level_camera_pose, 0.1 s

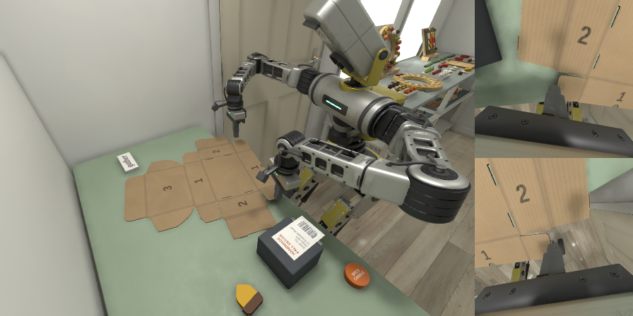R -2 535 872, 3 100 -9, -34 10 93, 0. L 134 534 504, -3 100 9, -34 -10 93, 0. Base. Camera 580, 0 61 79, 100 -1 0
R499634468503600491466510593000 L533634376497600509466490593000 B500500500

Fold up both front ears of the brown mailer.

R499640470509597478466524591000 L534640374492597523467476591000
